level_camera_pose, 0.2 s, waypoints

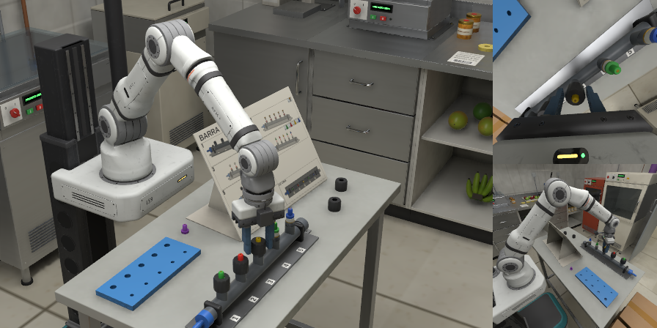R 22 890 1316, 0 100 -1, 91 0 40, 43. Camera 987, 0 46 89, 100 1 0
R506722579500600499591500540043

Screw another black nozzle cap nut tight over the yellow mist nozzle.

R506722579500600500591500540043
